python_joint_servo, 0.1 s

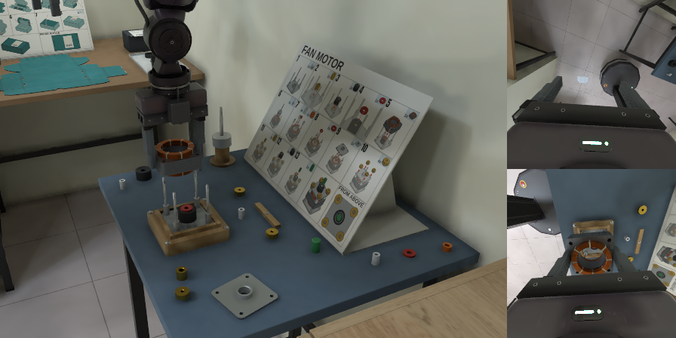R joints 99 57 -115 128 -72 -7 83, 350 -213 148, 0 1 -100, 97 -25 0, 76. L joints -9 123 4 111 -71 28 120, 401 424 309, 0 0 -100, 0 -100 0, 110. Torso joints 819. Base. Camera -92 -925 546, 59 67 -46, 75 -66 0
right.servo_j([1.727, 1.003, -2.016, 2.237, -1.264, -0.126, 1.448])
right.gripper.move(0.076)
left.servo_j([-0.160, 2.142, 0.075, 1.942, -1.243, 0.482, 2.092])
left.gripper.move(0.110)
torso.move(0.819)
base.move(0.000, 0.000, 0.000)

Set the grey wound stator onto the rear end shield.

right.servo_j([1.714, 1.063, -2.034, 2.224, -1.256, -0.154, 1.385])
right.gripper.move(0.066)
left.servo_j([-0.162, 2.142, 0.075, 1.940, -1.242, 0.481, 2.091])
